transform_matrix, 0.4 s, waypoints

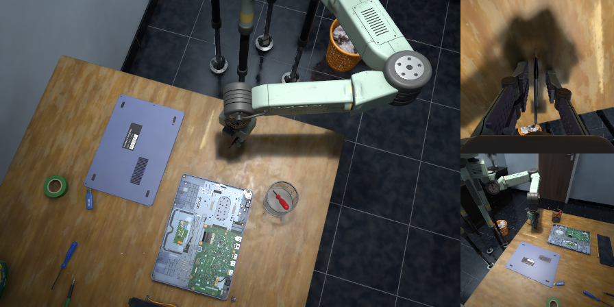R 449 -363 22, 0 0 -100, -90 -44 0, 24. Camera 737 -540 1067, -23 12 -97, 47 88 0
matrix: 0.444 -0.896 -0.001 0.449 -0.896 -0.444 0.001 -0.363 -0.002 0.000 -1.000 0.022; gripper: 0.024

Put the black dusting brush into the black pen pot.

matrix: 0.448 -0.894 -0.001 0.449 -0.894 -0.448 0.002 -0.362 -0.002 0.000 -1.000 0.018
